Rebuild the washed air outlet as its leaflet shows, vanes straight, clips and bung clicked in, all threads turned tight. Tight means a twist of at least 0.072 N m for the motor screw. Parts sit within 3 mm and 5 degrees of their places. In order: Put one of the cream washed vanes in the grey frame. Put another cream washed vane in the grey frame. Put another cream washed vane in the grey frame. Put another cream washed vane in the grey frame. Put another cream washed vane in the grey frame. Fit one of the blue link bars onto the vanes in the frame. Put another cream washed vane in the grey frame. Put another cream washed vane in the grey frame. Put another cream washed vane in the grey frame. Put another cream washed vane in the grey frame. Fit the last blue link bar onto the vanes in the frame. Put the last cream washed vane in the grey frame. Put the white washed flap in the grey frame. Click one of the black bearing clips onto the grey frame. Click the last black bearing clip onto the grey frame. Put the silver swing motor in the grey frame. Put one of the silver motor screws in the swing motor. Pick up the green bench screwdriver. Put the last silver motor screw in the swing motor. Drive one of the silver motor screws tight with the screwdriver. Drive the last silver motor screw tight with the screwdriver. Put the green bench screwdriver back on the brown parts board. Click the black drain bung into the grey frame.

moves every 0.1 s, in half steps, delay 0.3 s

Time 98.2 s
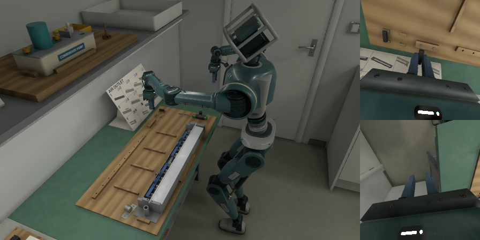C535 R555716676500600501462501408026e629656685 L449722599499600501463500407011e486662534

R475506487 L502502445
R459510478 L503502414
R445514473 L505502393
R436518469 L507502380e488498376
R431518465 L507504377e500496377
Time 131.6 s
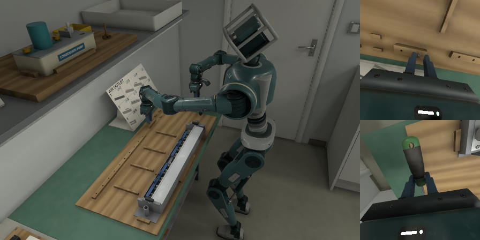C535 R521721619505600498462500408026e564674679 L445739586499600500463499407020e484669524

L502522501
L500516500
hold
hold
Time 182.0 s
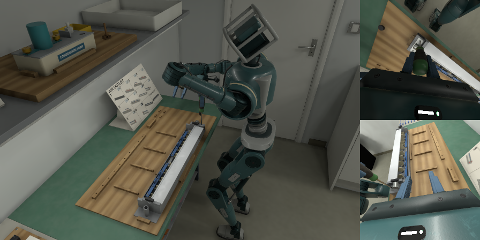C535 R490703598467550420407500537044e573691676 L525699571501600500482500402029e489623508

L502506501500618500500
L502506501500618500500
L502506501500614500500e491524506
L500506500500586500500
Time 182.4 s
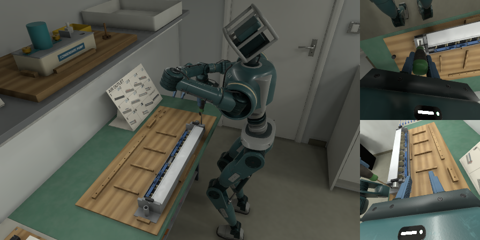C535 R490703598467550420407500537044e573691676 L525699571500600499419500441029e487627509

L500506500500558500500
L500506500500544500500
L500506500500540500500
L500506500500540500500
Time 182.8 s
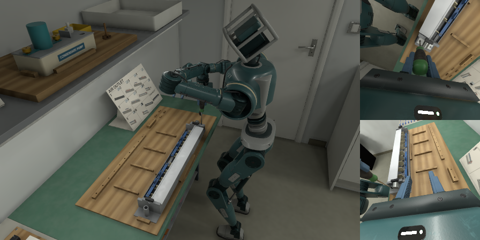C535 R490703598467550420407500537044e573691676 L525699571499600499402499518029e485632510

L500506500500546500500
L500506500500572500500e497512500
L500506500500596500500
L500500500500468500500
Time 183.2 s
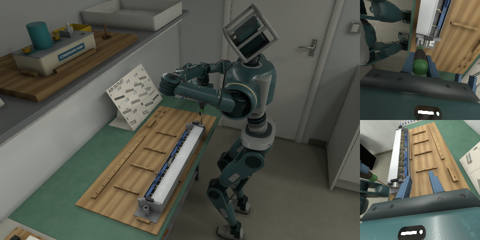C535 R490703598467550420407500537044e573691676 L525699571499600499412500547029e484635510

hold
hold
hold
hold
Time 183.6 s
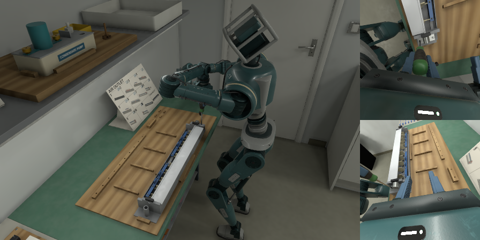C535 R490703598468550420407500537044e573691676 L525699571499600499426500567029e484636510

L500502500
L500504500500502500500
L500504500500518500500
L500504500500538500500
L500504500500546500500
L500504500500544500500
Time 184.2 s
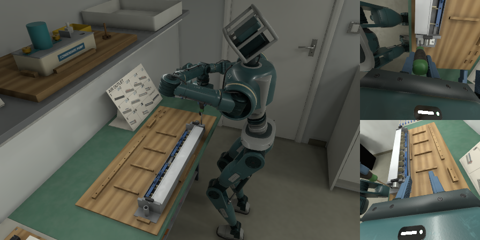C535 R490703598467550420407500537044e573691676 L525699571499600499415500552029e484635510

L500504500500530500500
hold
hold
L500504500500492500500
